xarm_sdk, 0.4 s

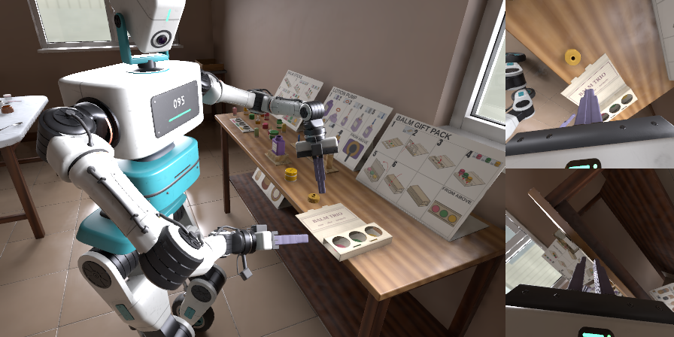R 462 96 12, 71 66 -25, -64 46 -61, 19. L 488 269 93, 26 -21 -94, 95 22 21, 0. Base. Camera 572 -641 628, -30 83 -46, 94 34 1
right.set_servo_cartesian([461.5, 95.9, 12.1, -112.3, 48.6, -64.3])
right.set_gripper_position(128)
left.set_servo_cartesian([487.9, 268.7, 93.4, 167.5, 15.1, 99.6])
left.set_gripper_position(0)
base.move(0.0, 0.0, 0.0)

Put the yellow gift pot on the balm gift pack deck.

right.set_servo_cartesian([438.3, 123.6, 8.6, -95.4, 29.6, -38.0])
left.set_servo_cartesian([420.5, 355.1, 91.3, 166.6, -4.5, 68.9])
left.set_gripper_position(266)
base.move(0.1, 0.0, 0.0)
